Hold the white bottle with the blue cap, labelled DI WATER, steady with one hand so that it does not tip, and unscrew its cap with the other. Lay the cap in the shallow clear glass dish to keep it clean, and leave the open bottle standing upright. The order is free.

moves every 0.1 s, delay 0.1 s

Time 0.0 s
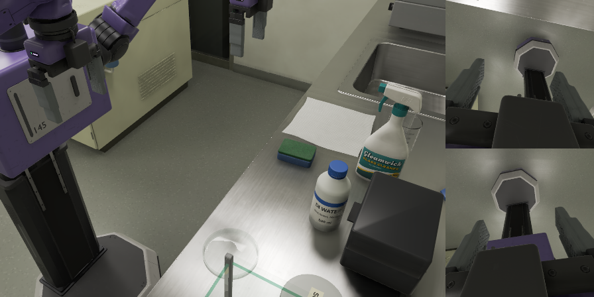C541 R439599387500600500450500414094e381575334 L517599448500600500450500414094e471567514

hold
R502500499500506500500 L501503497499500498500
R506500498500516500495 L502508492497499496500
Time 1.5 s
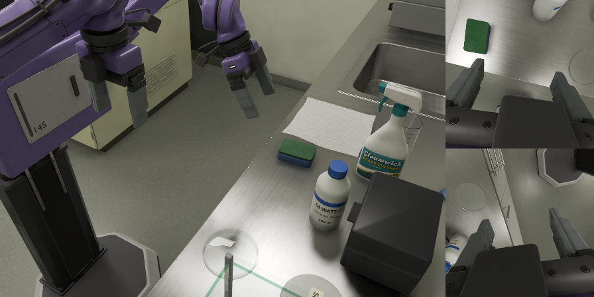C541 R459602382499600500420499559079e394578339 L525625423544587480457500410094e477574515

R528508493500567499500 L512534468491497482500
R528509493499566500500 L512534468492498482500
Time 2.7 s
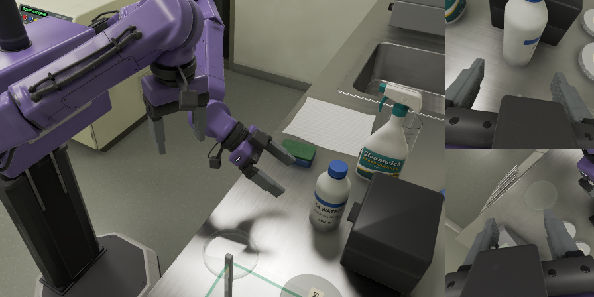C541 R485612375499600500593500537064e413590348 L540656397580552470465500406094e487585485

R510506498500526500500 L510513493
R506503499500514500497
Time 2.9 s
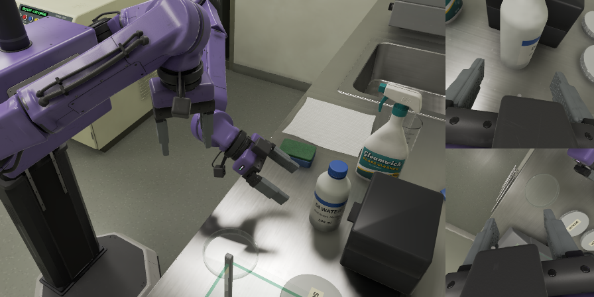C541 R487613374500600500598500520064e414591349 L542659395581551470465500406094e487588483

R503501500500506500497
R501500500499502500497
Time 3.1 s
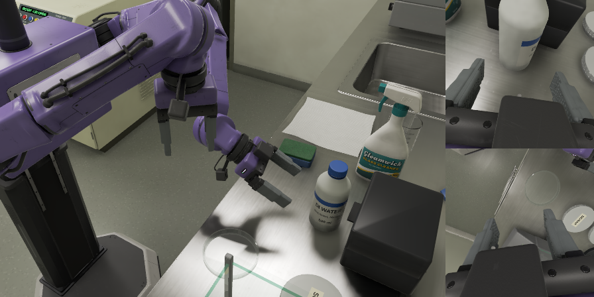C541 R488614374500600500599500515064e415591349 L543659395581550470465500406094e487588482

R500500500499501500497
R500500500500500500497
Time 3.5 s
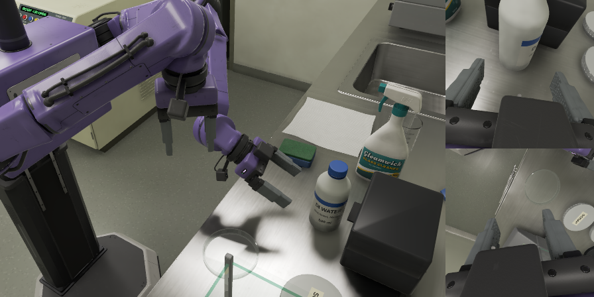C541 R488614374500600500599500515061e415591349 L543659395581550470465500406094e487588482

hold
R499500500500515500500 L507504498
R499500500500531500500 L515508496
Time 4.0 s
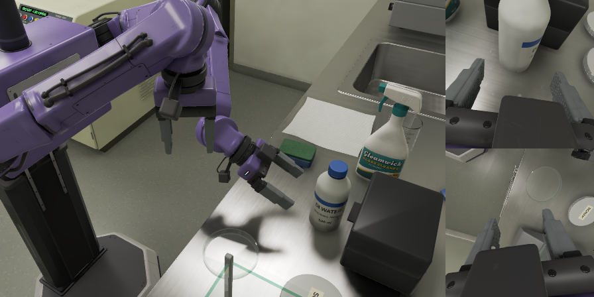C541 R488613374500600500600500498061e415591349 L545661394581550470465500406094e488589482

R501500500500568500500e500499500 L540515488
R500500500500571500500 L541513487
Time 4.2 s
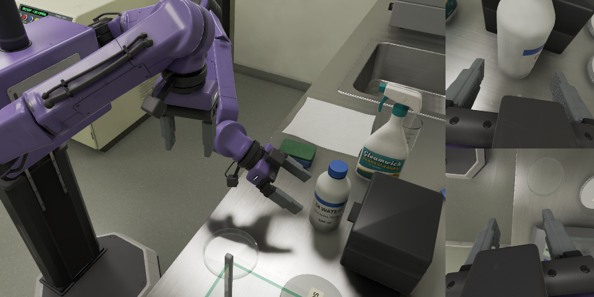C541 R488614374500600500591500458061e415592349 L552664392581551470465500406094e489593478

R500500500500570500500e499499500 L537509488
R499500500500568500500 L531506489
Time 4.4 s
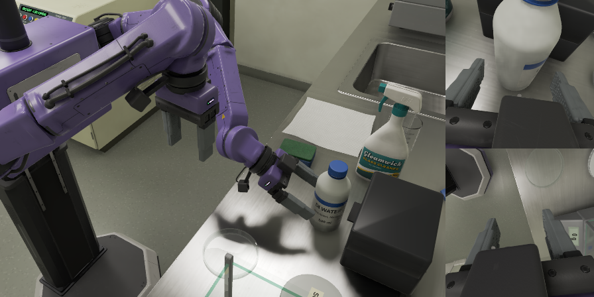C541 R488614374500600500569500427061e415592349 L558666390581551470465500406094e489597475

R499500500500560500500 L523503492
R499499500500550500500 L516502494
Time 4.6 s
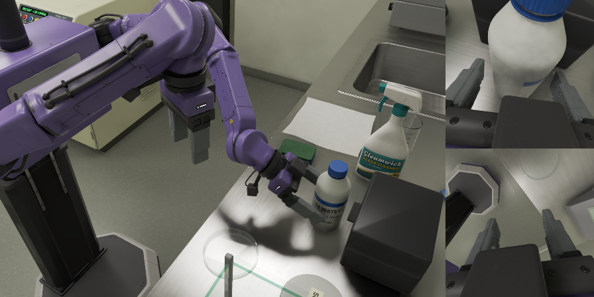C541 R488614374500600500547500412061e415592349 L562666389581551470465500406094e489598474

R500499500500533500500 L509500497
hold
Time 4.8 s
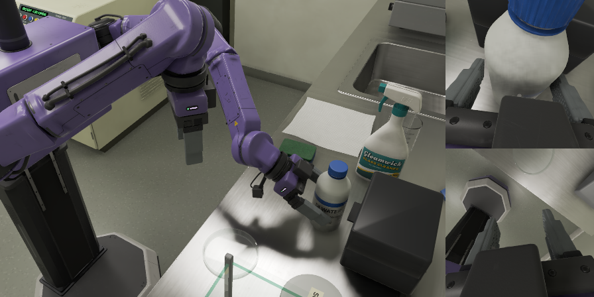C541 R488613374500600500523500403061e415593349 L564666388581550470465500406094e489600472

hold
L500500500500500500460
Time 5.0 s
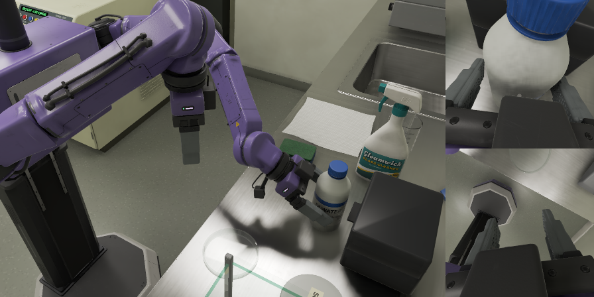C541 R488613374500600500513500401061e416593349 L565667388581550470465500406094e489600472

R500500500500501500500 L500500500500500500460
L500500500500500500460
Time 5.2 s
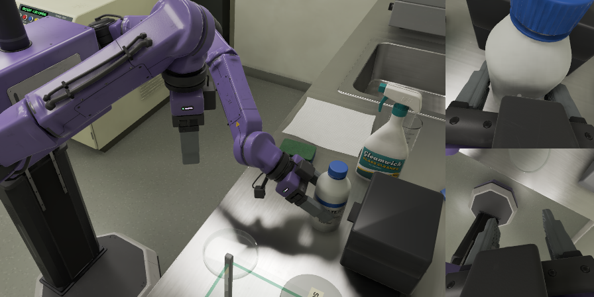C541 R488613374500600500512500401061e416593349 L565667388581550470465500406071e489600472

L500500500500500500490
L500500500500500500490
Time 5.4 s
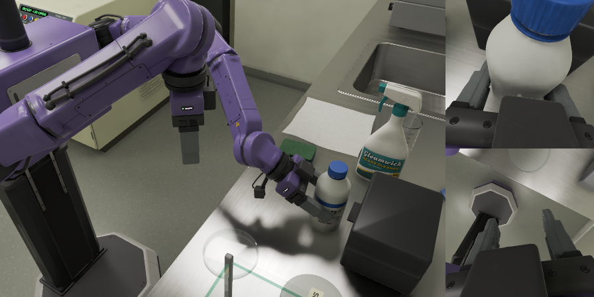C541 R488613374500600500512500401061e416593349 L565667388581550470465500406071e489600472

L500500500500500500490
hold
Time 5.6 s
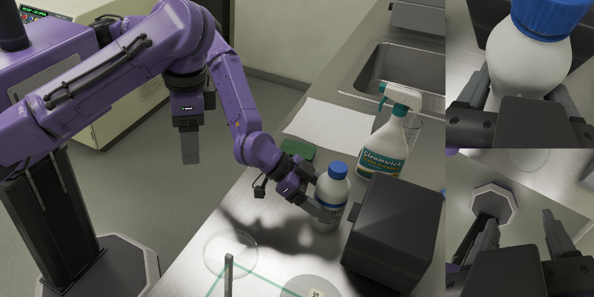C541 R488613374500600500512500401061e416593349 L565667388581550470465500406071e489600472

hold
hold
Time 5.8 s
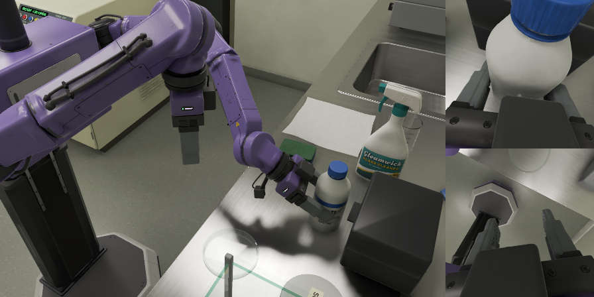C541 R488613374500600500512500401061e416593349 L565667388581550470465500406071e489600472

hold
L500496500
L500491500
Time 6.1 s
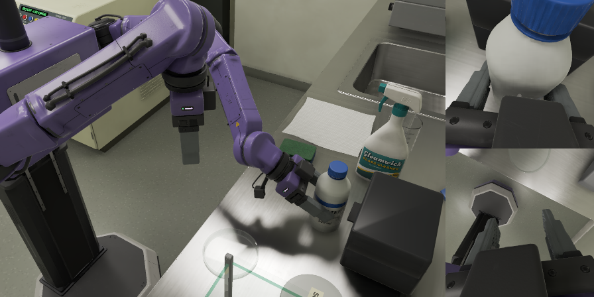C541 R488613374500600500512500401061e416593349 L565667388581550470465500406071e489600472

L500484500
R499500501 L500478500
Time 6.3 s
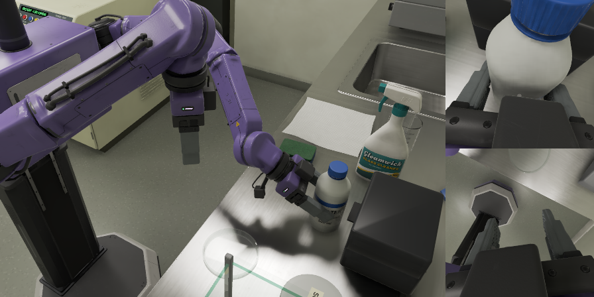C541 R488614374500600500512500401061e416593349 L565666388581551470465500406071e489600472

L499477500
L499479500
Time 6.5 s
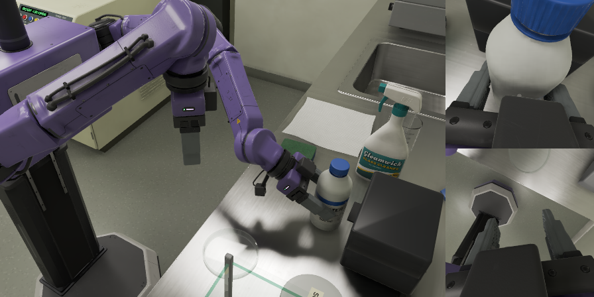C541 R488614374500600500512500401061e416593349 L565663388581551470465500406071e488597473

L499486500
L499491500
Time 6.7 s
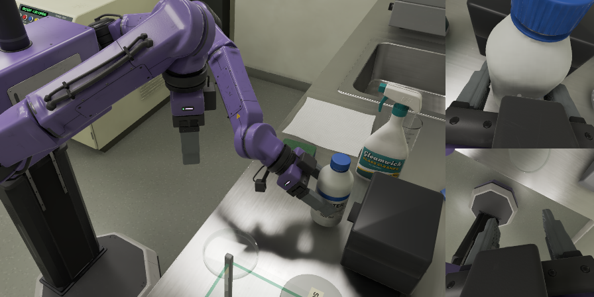C541 R488614374500600500512500401061e416593349 L565661388581551470465500406071e488597473

hold
hold
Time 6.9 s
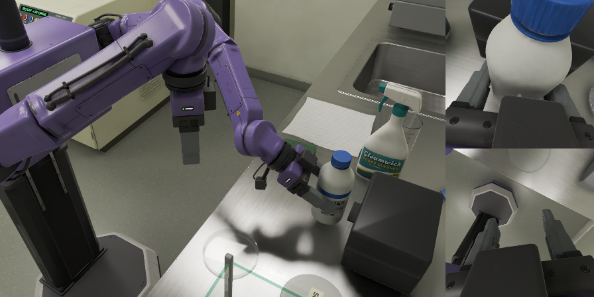C541 R488614374500600500512500401061e416593349 L565659388581551470465500406071e488596473

hold
hold
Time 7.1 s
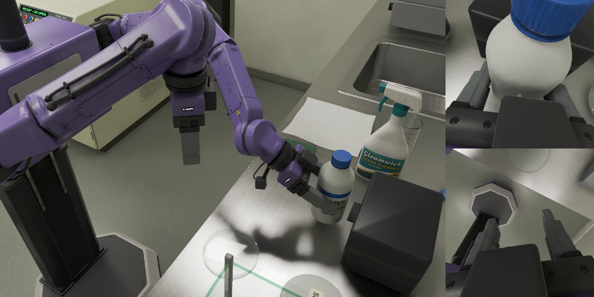C541 R488614374500600500512500401061e416593349 L565659388581551470465500406071e488596473

R499499500
hold
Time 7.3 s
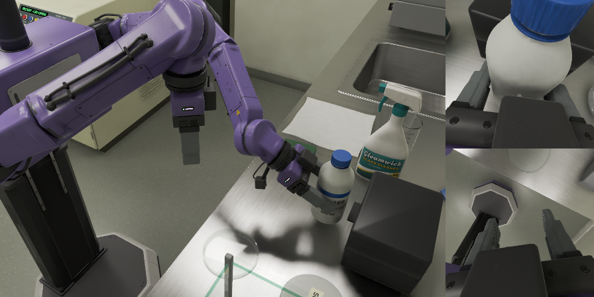C541 R488614374500600500512500401061e416593349 L565659388581551470465500406071e488596473

L499498501
hold
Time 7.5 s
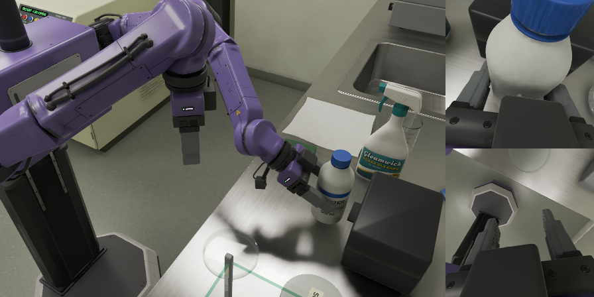C541 R488614374500600500512500401061e416593349 L565659388581551470465500406071e488596473

hold
hold
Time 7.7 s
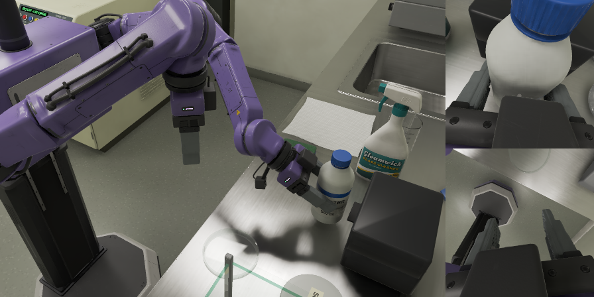C541 R488614374500600500512500401061e416593349 L565659388581551470465500406071e488595473

L492498500500502499500e502500507
L485498500500504499500e502496511
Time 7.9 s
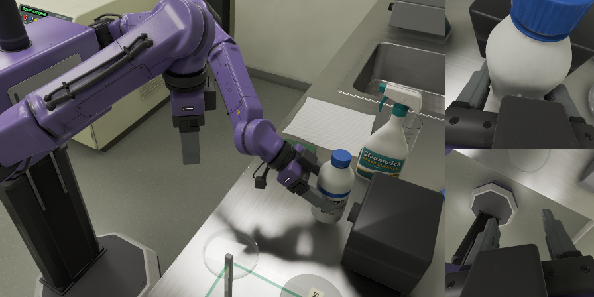C541 R488614374500600500512500401061e416593349 L565659388581551470465500406071e488595474

L472498500499508499500
L462497501499511500500
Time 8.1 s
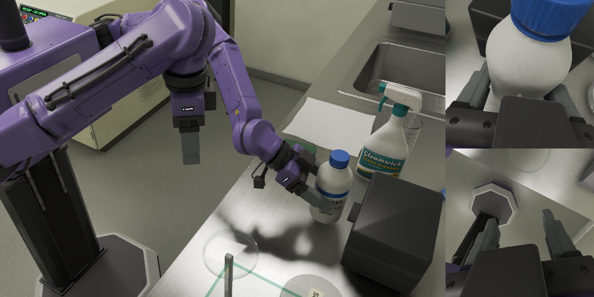C541 R488614374500600500512500401061e416593349 L562659388580550468463500407071e488595476

L451498501500514500500
L443498501500516500500
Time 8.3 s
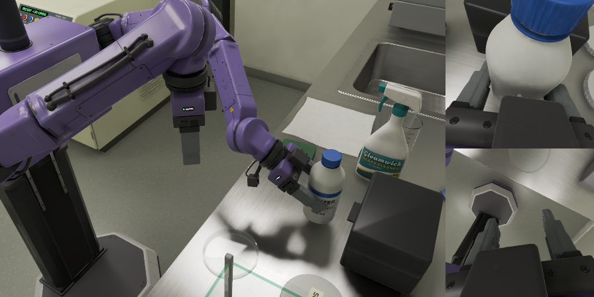C541 R488614374500600500512500401061e416593349 L557658388578550463458500409071e488592480

L438498501500518500500
R500500501 L435499501500519500500
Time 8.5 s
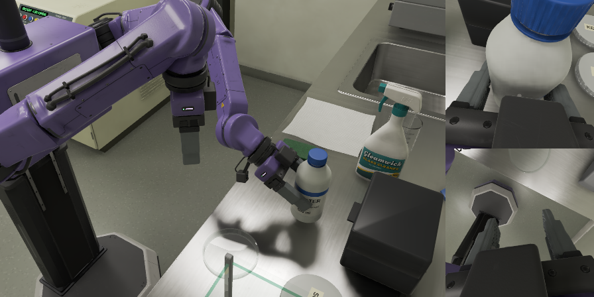C541 R488614374500600500512500401061e416593349 L548658388575550457450500413071e488590484

R505503507 L434499501500519500500
R512507515 L434499501500519500500
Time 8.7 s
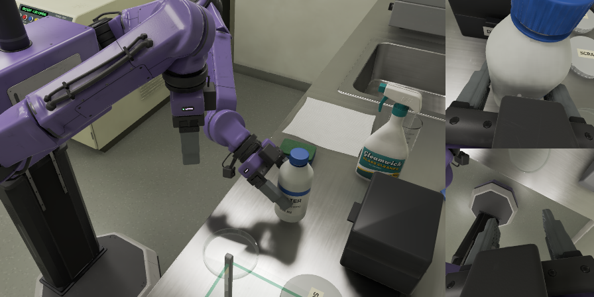C541 R488614374500600500512500401061e416593349 L541658388572550451444500417071e488589486

R521512526 L434499501500519500500
R528515533 L435499502500519500500
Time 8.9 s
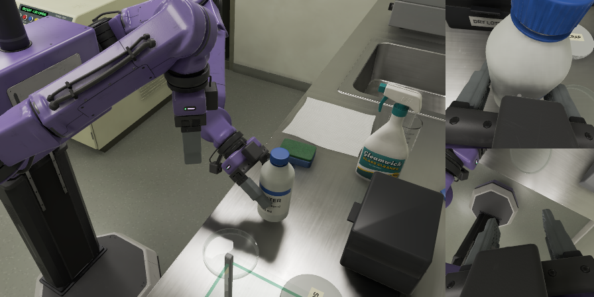C541 R489614376500600500512500401061e417594351 L531658388567550445436500423071e488588490

R530516536 L440499502499517500500
R529516535 L448498502499515500500
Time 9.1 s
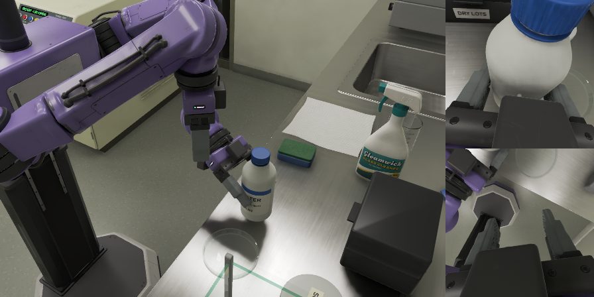C541 R493616380500600500512500401061e420594355 L521659388561550438429500430071e488587494

R524514530 L459498501499512500500
R519511523 L469498501500509500500
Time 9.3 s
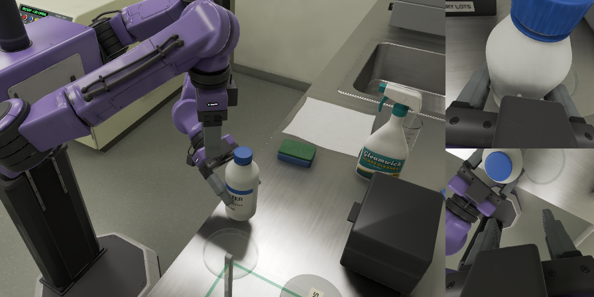C541 R498619385499600500512500401061e424595362 L513659389555550433423500436071e488587497

R512507515 L480499500
hold
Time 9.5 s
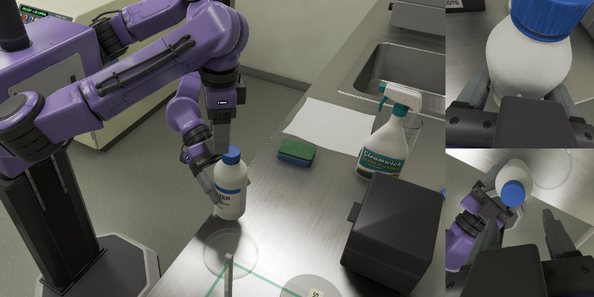C541 R502621390499600500512500401061e427596370 L507658389551550430419500441071e488587498

R502501503
hold
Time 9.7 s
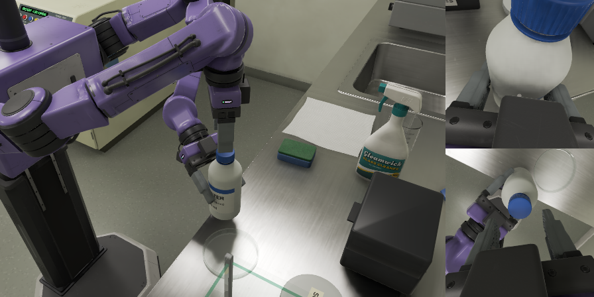C541 R503622392500600500512500401061e427596371 L505658389550550429418500442071e488587498

hold
hold
